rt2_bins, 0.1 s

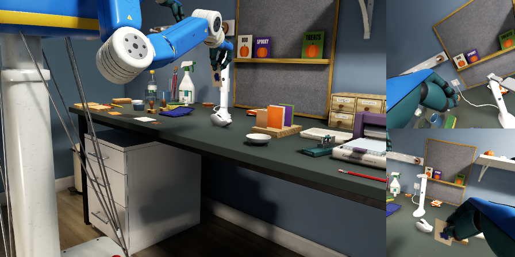R 448 -203 1009, 26 51 -82, 96 -9 25, 0, tips 15 42 124, 21 53 125, 4 53 125. L 636 221 1192, 33 -15 -93, -89 -38 -25, 0, tips 15 -41 124, 21 -51 126, 4 -49 125. Base. Camera -373 -1016 1034, 65 73 -21, 75 -66 1

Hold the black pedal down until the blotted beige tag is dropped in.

0 128 127 128 128 128 128 255 128 128 128 128 128 128 128 128 128 128 127 128 128 128 128 255 128 128 128 128 128 128 128 128 128 128 134 128
